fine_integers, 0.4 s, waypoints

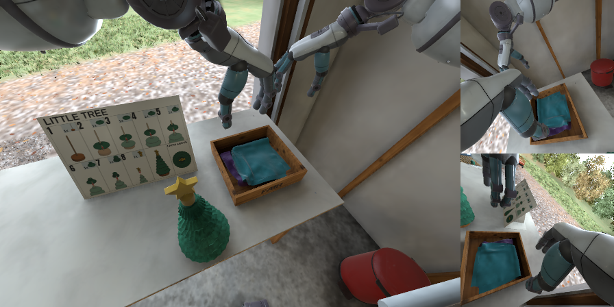R 653 -301 307, 1 1 -100, 48 88 2, 80, tips 21 8 153, 30 108 155, 6 108 155. L 514 -103 340, 1 0 -100, -42 91 0, 80, tips 21 -8 153, 30 -108 154, 6 -108 154. Base. Head -10 50. Camera 218 -14 565, 63 -11 -77, -18 -98 0
65338,-30113,30736,7761,30347,229,7950,2113,791,15310,2991,10762,15483,552,10801,15460,51359,-10313,34030,-6751,30566,35,7992,2125,-792,15318,2973,-10812,15446,556,-10835,15439,0,0,0,-1814,8812

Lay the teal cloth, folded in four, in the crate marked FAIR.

done
